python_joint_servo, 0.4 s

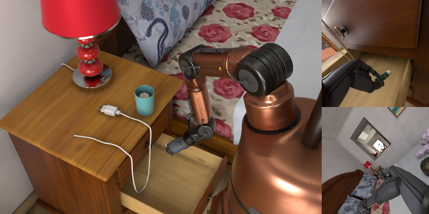R joints 10 37 3 121 -46 -67 95, 554 -63 706, 30 94 16, 95 -30 -4, 81, tips 13 -10 103, 18 89 104, 3 90 105, -11 90 102. L joints 65 96 -4 85 46 -57 54, 114 483 83, 23 34 -91, 86 -51 3, 3, tips 13 -28 105, 13 -50 106, 5 -37 57, -8 -34 51. Torso joints 18. Camera -761 30 1350, 60 35 -72, 49 -87 -1
right.servo_j([0.170, 0.649, 0.059, 2.103, -0.805, -1.168, 1.664])
right.gripper.move(0.081)
right.move_thumb(0.013, -0.010, 0.103)
right.move_index(0.018, 0.089, 0.104)
right.move_middle(0.003, 0.090, 0.105)
right.move_ring(-0.011, 0.090, 0.102)
left.servo_j([1.134, 1.674, -0.075, 1.478, 0.803, -0.997, 0.935])
left.gripper.move(0.003)
left.move_thumb(0.013, -0.028, 0.105)
left.move_index(0.013, -0.050, 0.106)
left.move_middle(0.005, -0.037, 0.057)
left.move_ring(-0.008, -0.034, 0.051)
torso.move(0.018)

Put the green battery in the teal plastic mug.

left.servo_j([1.027, 1.405, -0.107, 1.887, 0.871, -1.024, 0.825])
left.gripper.move(0.000)
left.move_thumb(0.014, -0.036, 0.102)
left.move_index(0.015, -0.041, 0.103)
left.move_middle(0.005, -0.037, 0.054)
left.move_ring(-0.008, -0.036, 0.048)
